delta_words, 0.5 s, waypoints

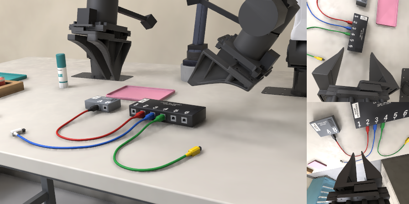R -87 155 709, -13 97 -19, 84 0 -55, 20. L 86 157 682, -46 83 31, 53 -3 85, 75. Camera 256, -1 29 96, 100 4 0

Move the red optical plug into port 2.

R left 3 up 3 tipaway 0 L right 1 up 3 tipaway 0
